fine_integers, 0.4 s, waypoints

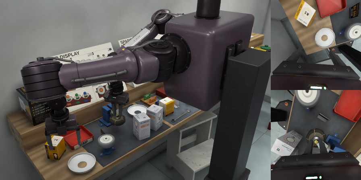R 456 53 116, 0 0 -100, 92 39 0, 21. L 405 380 154, -1 0 -100, -50 -86 1, 97. Base. Camera -343 743 810, 62 -63 -47, -72 -69 -1
45565,5267,11566,17290,26229,21,2073,40473,37964,15362,30295,-8165,-77,9700,0,0,0

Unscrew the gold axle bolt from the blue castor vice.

45642,5214,11542,27216,15652,-11,2073,40492,37895,15384,30300,-8168,-85,9700,-16,11,1
